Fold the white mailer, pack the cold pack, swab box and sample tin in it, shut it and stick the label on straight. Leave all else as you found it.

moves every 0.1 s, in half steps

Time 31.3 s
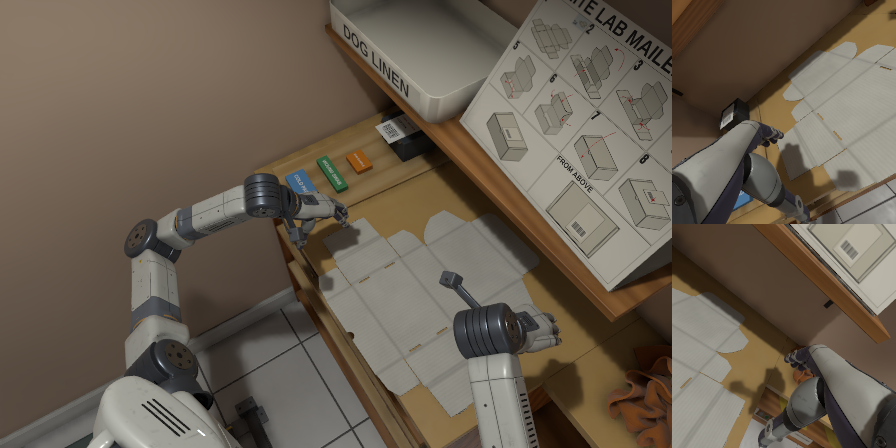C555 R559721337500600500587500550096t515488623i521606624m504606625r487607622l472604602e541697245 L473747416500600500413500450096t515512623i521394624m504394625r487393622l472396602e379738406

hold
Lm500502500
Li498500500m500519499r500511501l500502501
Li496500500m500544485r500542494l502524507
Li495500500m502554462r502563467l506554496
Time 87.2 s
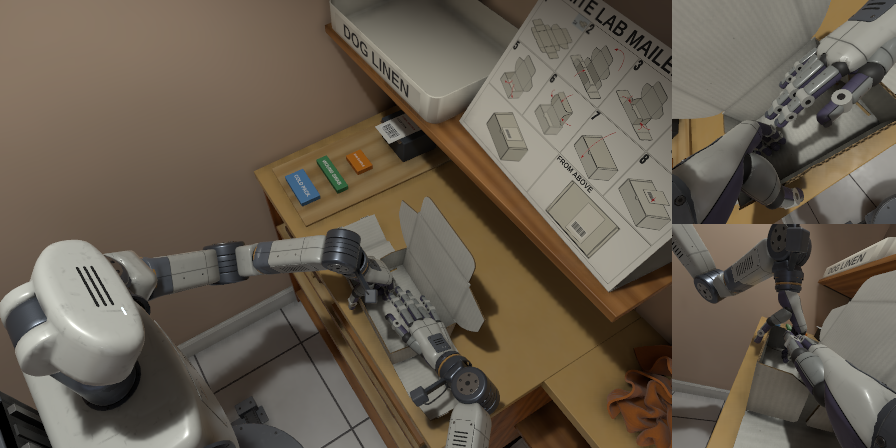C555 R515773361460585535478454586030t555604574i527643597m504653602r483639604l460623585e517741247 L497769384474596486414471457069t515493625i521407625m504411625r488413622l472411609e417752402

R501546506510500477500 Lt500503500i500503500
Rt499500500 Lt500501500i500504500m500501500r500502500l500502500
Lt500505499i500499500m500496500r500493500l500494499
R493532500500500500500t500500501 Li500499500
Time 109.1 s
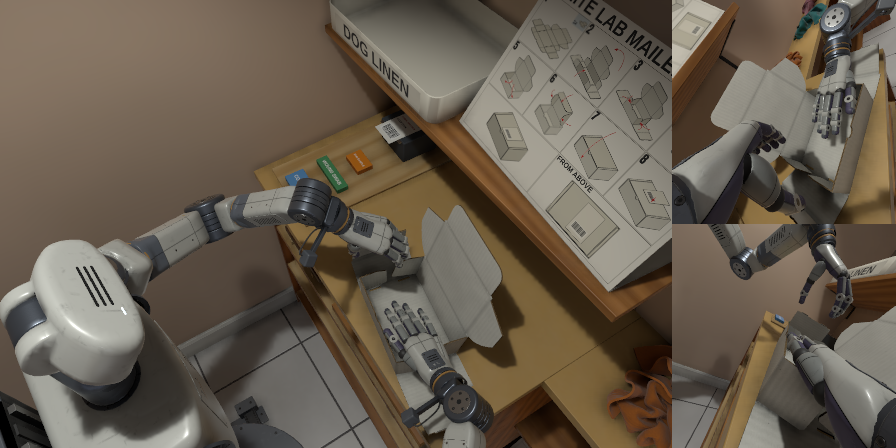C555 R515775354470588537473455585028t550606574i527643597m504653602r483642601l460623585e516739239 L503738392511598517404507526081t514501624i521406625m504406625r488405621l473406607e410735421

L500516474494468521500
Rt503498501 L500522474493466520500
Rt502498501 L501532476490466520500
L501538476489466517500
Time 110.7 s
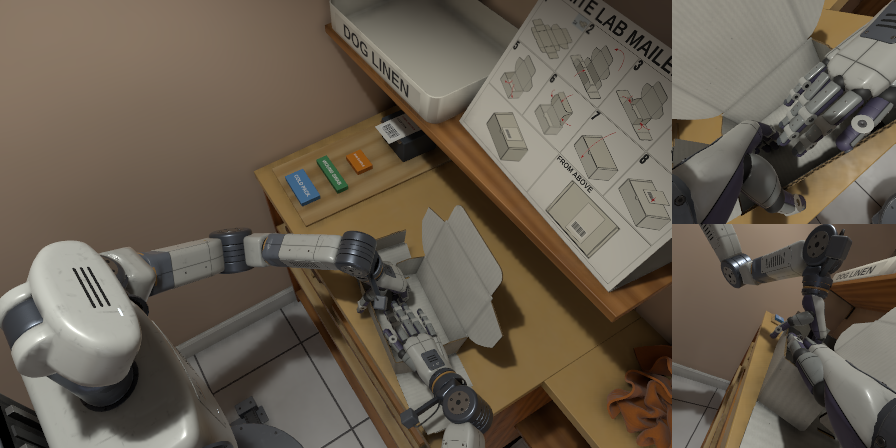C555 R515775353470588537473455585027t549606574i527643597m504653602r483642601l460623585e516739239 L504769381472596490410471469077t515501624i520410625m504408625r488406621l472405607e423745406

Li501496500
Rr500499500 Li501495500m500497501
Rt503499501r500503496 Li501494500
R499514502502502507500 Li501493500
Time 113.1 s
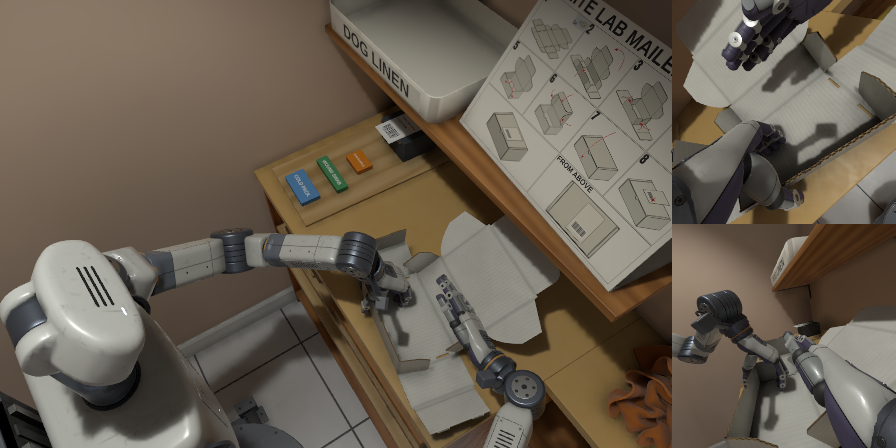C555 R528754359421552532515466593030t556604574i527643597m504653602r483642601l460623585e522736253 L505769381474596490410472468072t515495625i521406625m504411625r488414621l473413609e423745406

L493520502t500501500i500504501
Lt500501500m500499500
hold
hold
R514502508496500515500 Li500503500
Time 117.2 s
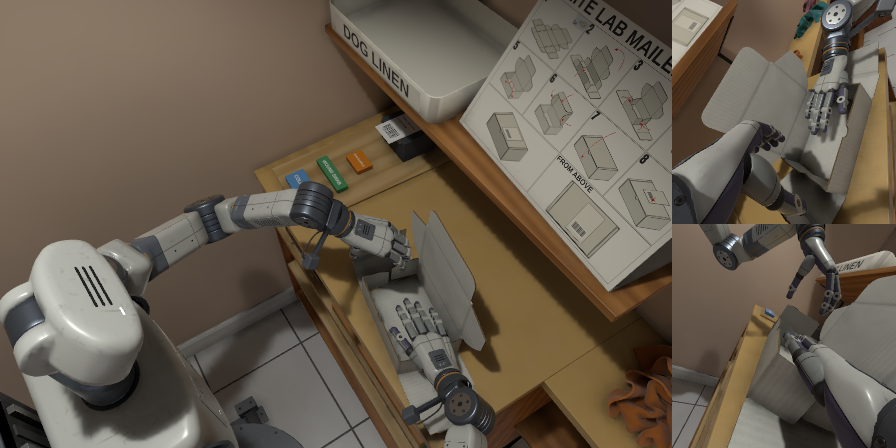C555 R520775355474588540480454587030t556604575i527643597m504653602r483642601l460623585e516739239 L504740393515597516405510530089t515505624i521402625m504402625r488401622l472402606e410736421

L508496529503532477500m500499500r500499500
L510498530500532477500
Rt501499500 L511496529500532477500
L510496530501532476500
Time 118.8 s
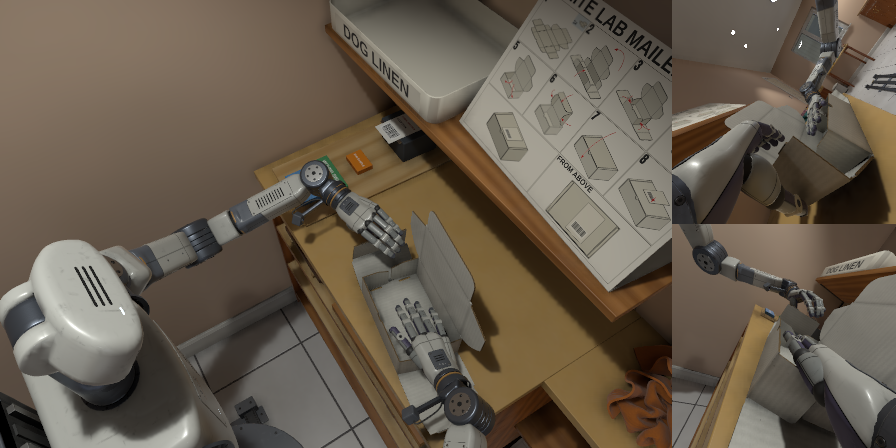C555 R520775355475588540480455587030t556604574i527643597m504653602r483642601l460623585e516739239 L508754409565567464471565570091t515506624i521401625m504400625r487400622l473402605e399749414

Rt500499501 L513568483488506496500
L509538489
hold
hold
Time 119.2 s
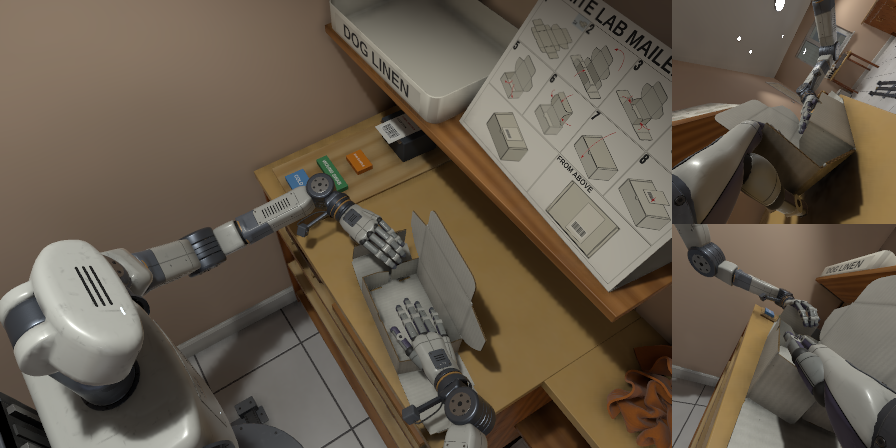C555 R520775355475588540480455587030t555604575i527643597m504653602r483642601l460623585e516739239 L509760407566564461473568568091t515506624i521401625m504400625r487400622l473402605e401753410

Rt500501500
L504502501
Rt501500500 L506496495
Rt499500501 L506488489
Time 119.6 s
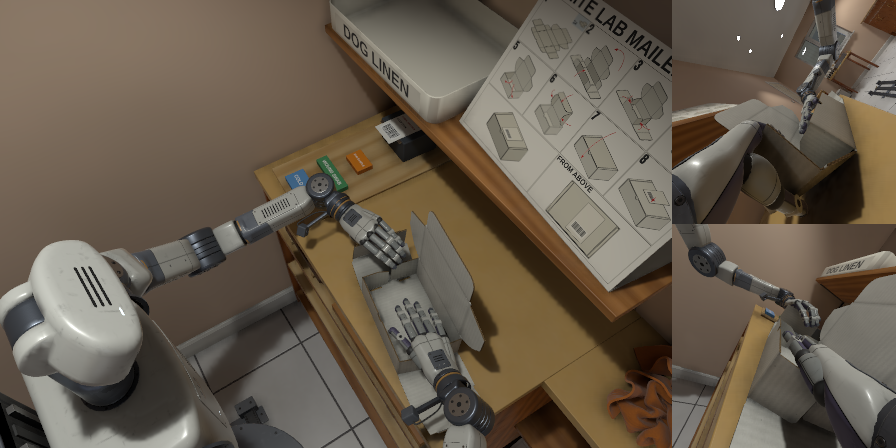C555 R519775355475588540480454587030t557604574i527643597m504653602r483642601l460623585e516739238 L509759406566565461473568568091t515506624i521401625m504400625r487400622l473402605e401753410

Rt499500501 L508484486498500499500
L508484486496500499500e498500503
L511484486490500497500t501499500
Rt501499500 L513482487488500496500
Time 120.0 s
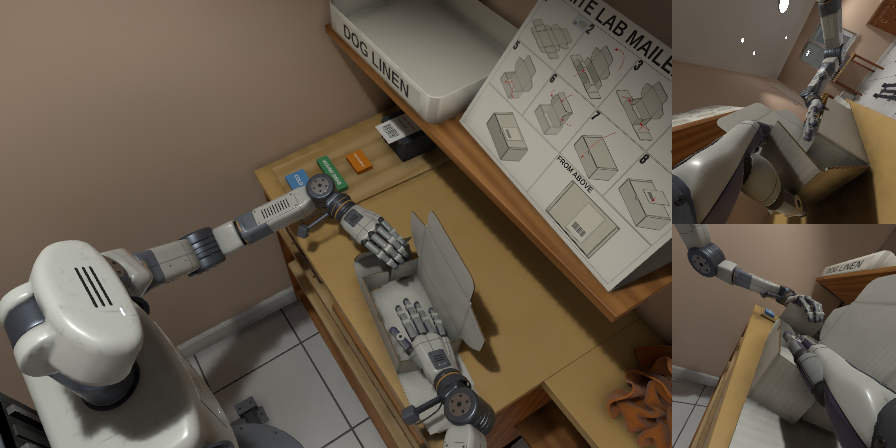C555 R520775355475588540480455587030t556604575i527643597m504653602r483642601l460623585e516739238 L510755403567562459474571566091t515506624i521401625m504400625r487400622l473402605e401753410

L512482484485500493500
Rt500499500 L513482483486500495500t500498500i500501500r500504500l500502501
Rt499500500 L513486480490500497500m500502500r500502500l499500500
Rt502499500 L516488479i500504500m500505500r500504500l500502501
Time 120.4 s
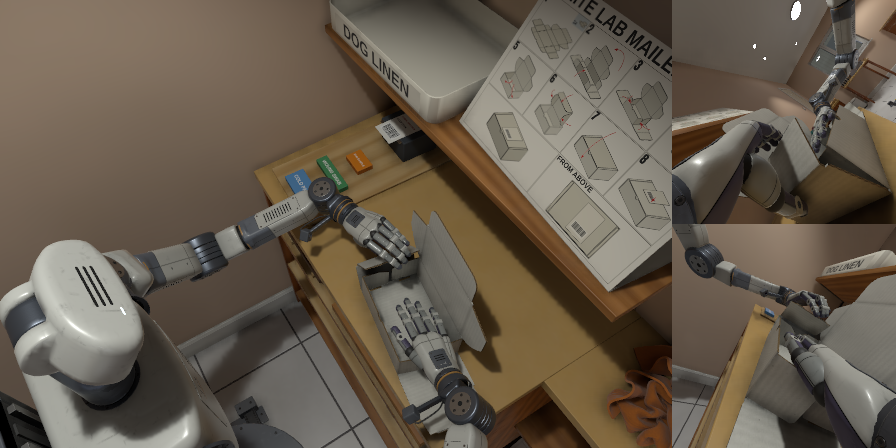C555 R520775355475588540480455587029t554604574i527643597m504653602r483642601l460623585e516739239 L511752399569557454476576560090t515506624i521402625m504401625r488402622l472403606e402755408

Rt504499500 L515496477502500501500t500493501m500501500r500504500l500503501
L514500478508500503500t500489502i500504501m500501500l500502501
L512506484510500503500t500491502i500502501m500499500
Rt500500501 L510510490509500505500t500491501i500503501m500502500r500503500l500502501
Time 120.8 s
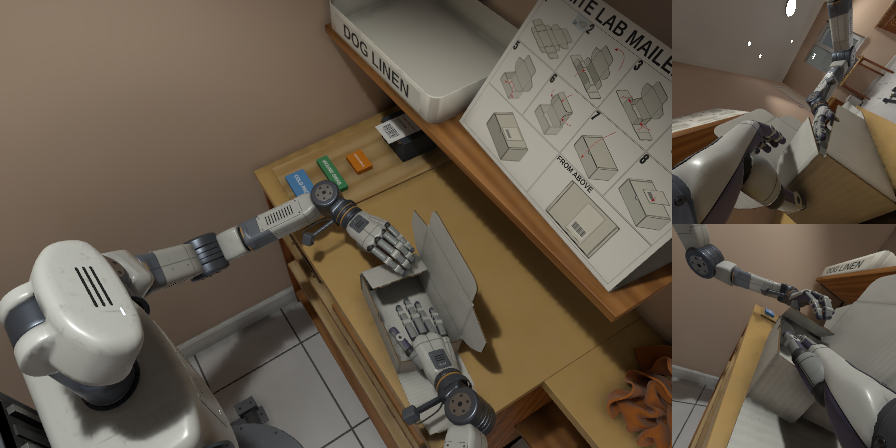C555 R520775355475588540480455587030t557603574i527643597m504653602r483642601l460623585e516739239 L513751395568560457475573563081t516500625i521406626m504403625r488406622l472405607e403755408

L508512496509500505500
L507510500509500505500
L506510502509500505500i500501500m500501500r500501500
L506512502509500505500t500496500i500501500m500501500r500501500l500501500
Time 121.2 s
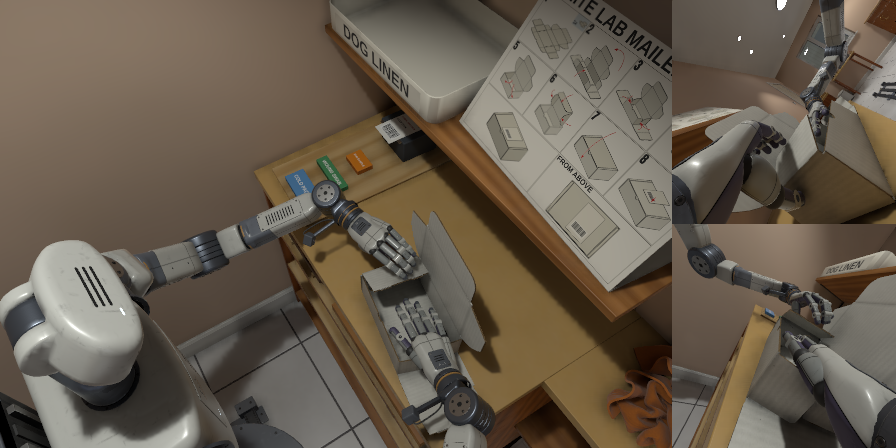C555 R520775355475588540480454587030t556604575i527643597m504653602r483642601l460623585e516739238 L514753395566565461473568568075t515497625i521408626m504405625r488409622l472408608e403754409

L506512502512500504500t500496500i500501500m500501500r500501500
L508512503514500505500t500496500i500502500m500502500r500502500l500501500
L509512502515500507500
L510512500517500508500t500497500i500502499m500502500r500502500l500501501
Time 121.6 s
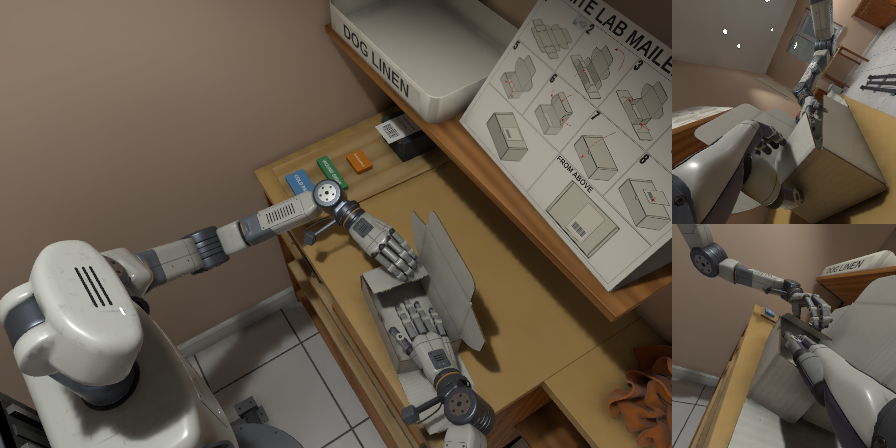C555 R520775355475588540480455587030t556604575i527643597m504653602r483642601l460623585e516739239 L514755396563570468471561574070t515494625i520410626m504407625r488411622l472409608e403752411

L511514499524504508500t500497500i500502500m500502500r500502500l500502501
Rt500500499 L514514498529508512500t500496500i500502500m500502500r500502500
L514514495531506512500t500496500i500503500m500503500r500503500l500503500
L509514495531502512500l500502500e510472520
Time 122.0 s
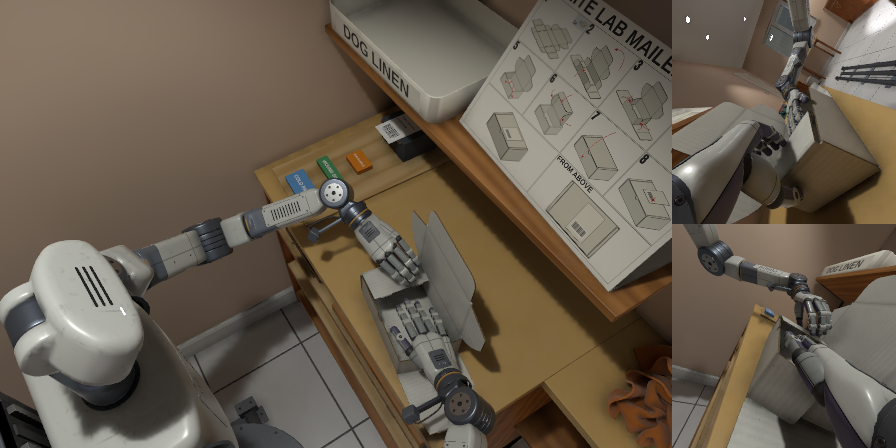C555 R520775355475588540480455587029t555604574i527643597m504653602r483642601l460623585e516739239 L516757395557579480470543585065t515491625i520412626m504410625r488414622l473412609e406747414

Rt499500500 L506512495521500509500t500496500i500503500m500503500r500503500l500502500e503480515
L503506500509500505500t500495500i500504500m500503500r500503500l500502500
Lt500494500i500505500m500503500
Lt501492499i500505500m500503500r500502500l500502500
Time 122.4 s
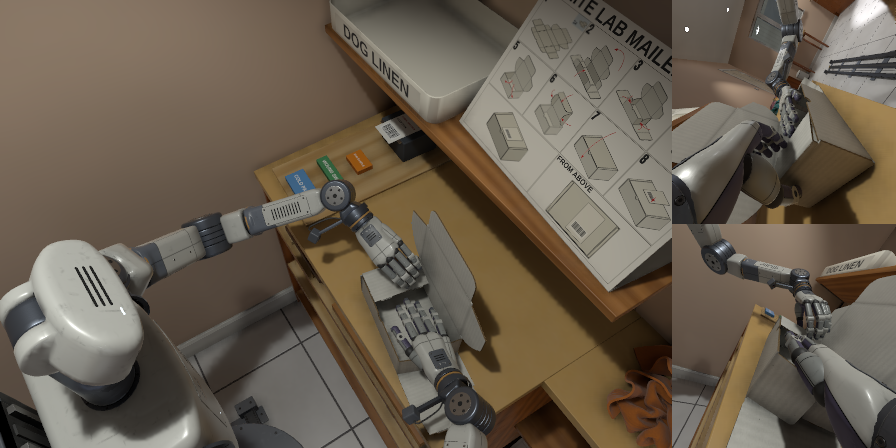C555 R520775355475588540480455587029t553605573i527643597m504653602r483642601l460623585e516739239 L516758395555582486469537588059t515488625i520416626m504413625r488417622l473415609e407745416

Lt501491499i500506500m500504500r500503500l500502500
Rt501500501 Lt501491499i500506500m500504500r500504500l500504500
Lt501490499i500506499m500505500r500505500l500504500
Lt501489498i501505499m500504499r500504500l500504500
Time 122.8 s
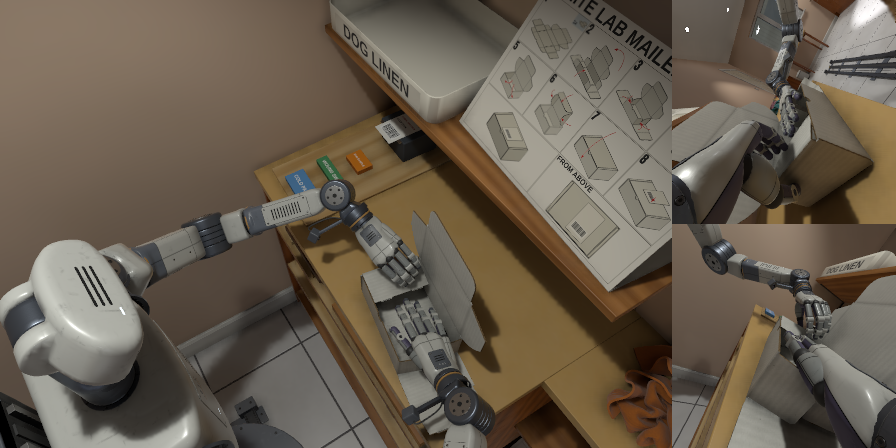C555 R520775355475588540480454587029t555605574i527643597m504653602r483642601l460623585e516739238 L515758395555582486469537588051t514486624i520421625m504418625r488421622l473419609e407745416

Rt502499501 Lt501488498i501505499m500504499r500504500l500504500
Rt503498501 L507504498t502488499m500503500
L506508495506500502500
Rt502499501 L506514495514498505500i500504500
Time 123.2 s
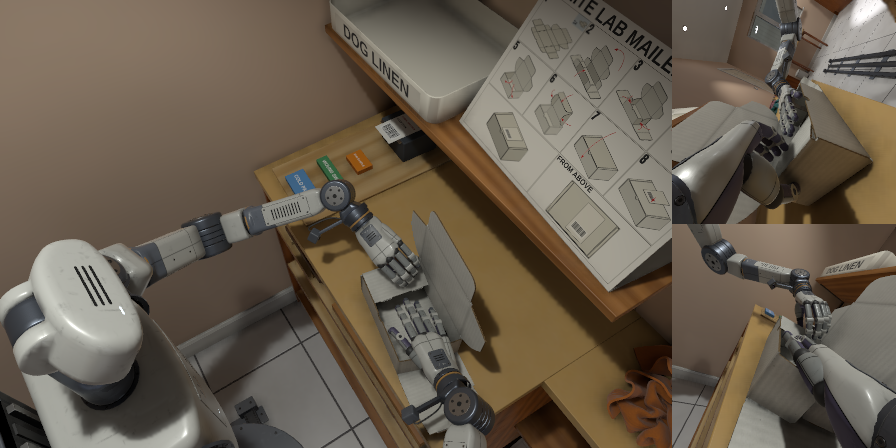C555 R520775355475588540480455587030t557603575i527643597m504653602r483642601l460623585e516739238 L515759395555583488468534588048t514484624i521422625m504422625r488424622l472423609e407745416

Rt500499500 L506518492520496507500
Rt499500500 L506520492521496509500
L506526495518498509500
Rt493504500 L507532498517500508500t504489499i500502500
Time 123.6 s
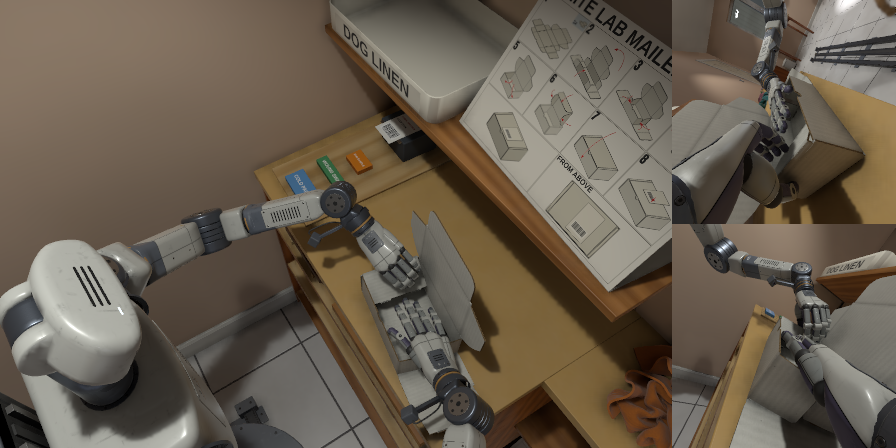C555 R519775355475588540480455587031t558603574i527643597m504653602r483642601l460623585e516739239 L515761396551586500465521591044t513482624i521424625m504422625r488424622l472423609e407743417

Rt495503500 L504536501512500507500t504488499i500502500
Rt498501500 L503532502511500506500t504485497i500506499m500504499r500504500l500504500
L502528504t504484497i500507499m500505499
Rt502499500 L502528507t504484497i500508499m500505499r500504500l500504500
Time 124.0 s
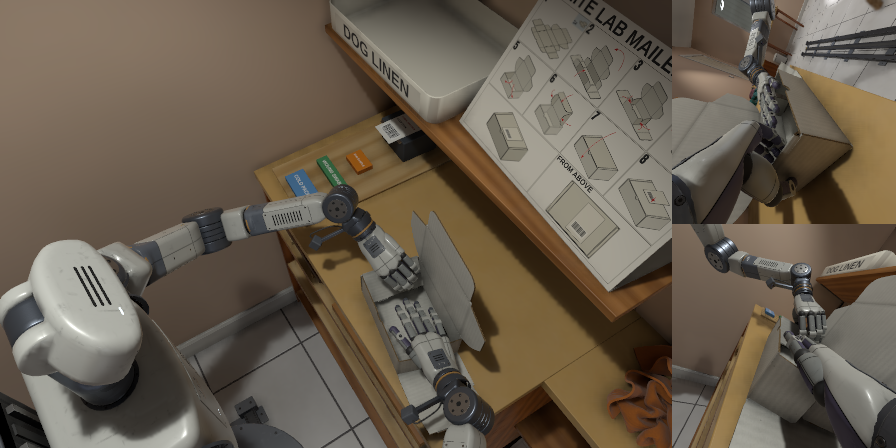C555 R519775355475588540480455587029t555605574i527643597m504653602r483642601l460623585e516739238 L515765397549587506464514592034t514476623i521428624m504426624r488428622l472426609e407742418

Rt501499500 L501526508499502502500t505485497i500507499m500504500r500503500
L501524508t504485497i500507499m500504500r500503500l500503500
L500522507t504485497i500507499m500504500r500503500l500503500
Rt499500500 L500520507t504486497i500508499m500504500r500503500l500503500
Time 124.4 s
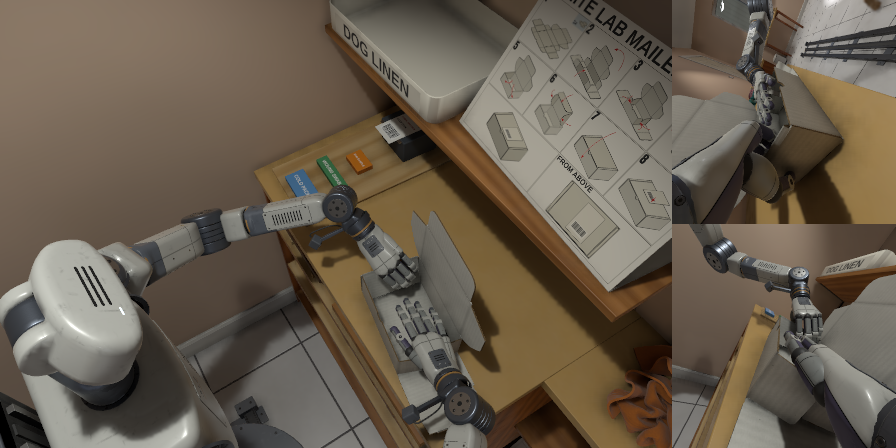C555 R520775355474588540480455587029t555604573i527643597m504653602r483642601l460623585e516739239 L515767399549587505464515592022t514469622i520432624m504431624r488432622l472430609e406743417

L501524508500500503500t504486496i500510498m500504499r500503500l500503500
Rr500499500 L501530508502500501500t504486496i500512497m500504499r500503500l500503500
Rt501499501r500503496 L501532506506498492500t504486496i500513497m500505499l500503500
Rt502499501 L499532504510496480500t504486496i500513497r500502500
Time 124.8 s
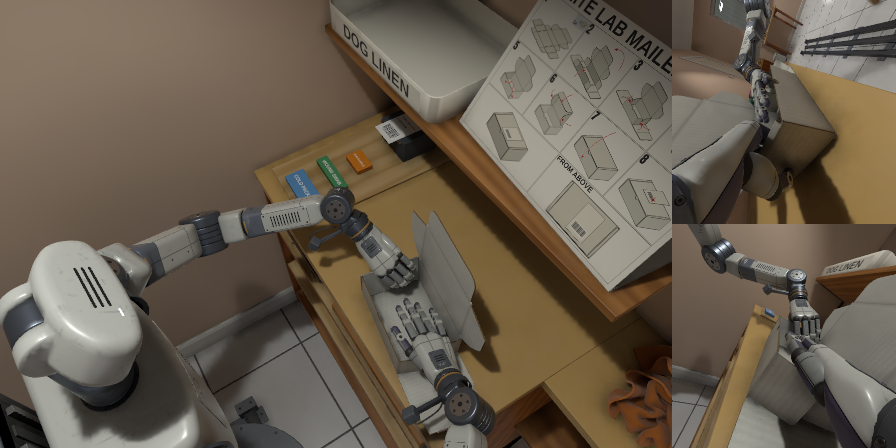C555 R520775355474588540480455587029t553605574i527643597m504653602r483641603l460623585e516739239 L514769400553585507464514592014t514464621i521436624m504435623r488434622l472433609e405744417

L499530502512496471500t504485495i500512497m500504499r500504499l500502500
L499530502513496470500t504484495i500512497m500505499r500505498l500502500
L500526500509496479500t505483495i500513497m500505499r500505498
L502524501t506483494i499513496m500506499l500502500
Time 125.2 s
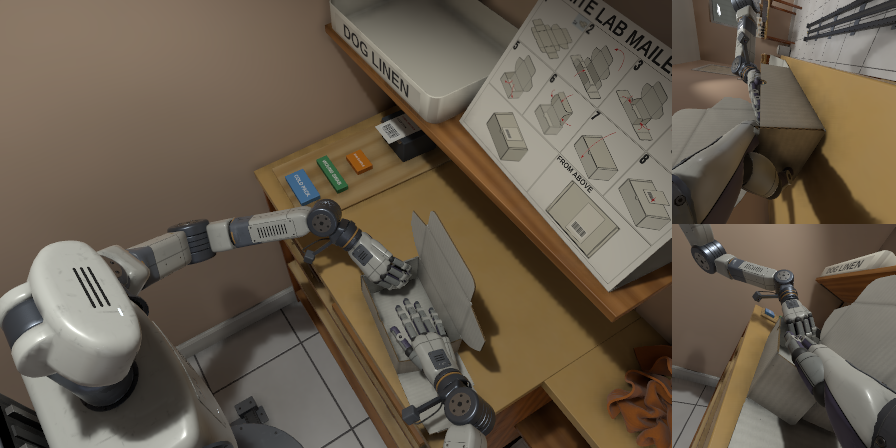C555 R520775355474588540480455587029t554604574i527643597m504653602r483642601l460623585e516739239 L514770400566573514464514592011t514463622i521438624m504437624r488436621l472435609e397749415

Lt504478491i499513496r500503499l500502500
Lt504476490i500513496m500506499l500503500
Lt505475489i500514495m501506498l501502500
Ll501503499
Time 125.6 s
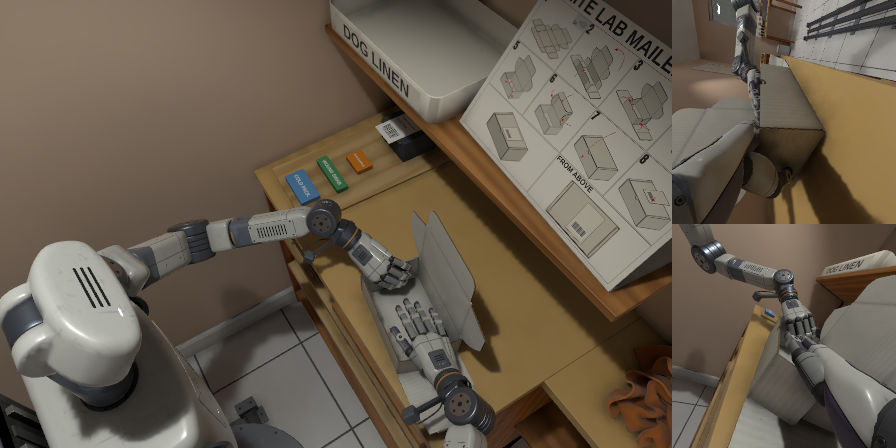C555 R520775355474588540480455587029t554604574i527643597m504653602r483642601l460623585e516739239 L514770400566574515464514592009t513462622i521440624m504438624r487437621l472436610e397749415

L504524501t506474488i499514495
hold
L504526501t505479491i500511496m500504498l500502500
L503530502t504485494i500508498m500503499r500502500l500501500
L503534502t503488496i500506498m500502499r500501500
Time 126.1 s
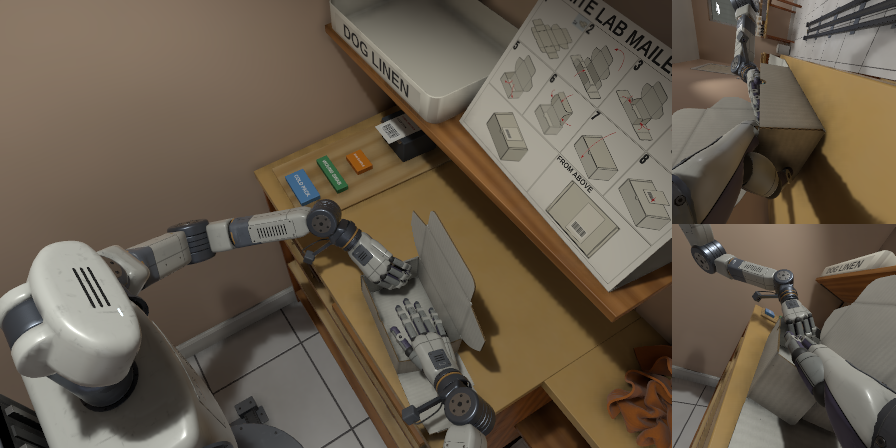C555 R520775355474588540480455587029t554604574i527643597m504653602r483642601l460623585e516739239 L514770400566574515464514592009t513462622i521440624m504438624r487437621l472436609e397749415

L503538502t503491498i500505499m500501500
L503542502t503493498i500504499
L503544502t503494498
Rt501499501 L503546502t503494498i500502499m499500500
